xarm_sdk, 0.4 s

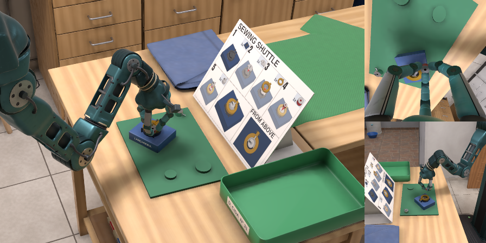R 501 111 97, -1 0 -100, -95 30 1, 16, tips 0 -17 152, 14 8 153, -14 8 152. Camera -173 -1049 1220, 43 64 -63, 85 -53 3
arm.set_servo_cartesian([501.0, 111.3, 96.5, 179.7, -0.4, -107.3])
arm.set_gripper_position(92)
arm.move_thumb(0.0, -16.6, 152.4)
arm.move_index(14.1, 8.2, 152.6)
arm.move_middle(-13.7, 7.9, 152.4)

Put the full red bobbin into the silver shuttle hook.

arm.set_servo_cartesian([525.2, 156.0, 90.3, 180.0, -0.1, -106.0])
arm.set_gripper_position(5)
arm.move_thumb(0.0, -12.2, 150.2)
arm.move_index(8.0, 5.1, 150.0)
arm.move_middle(-7.8, 5.0, 149.8)
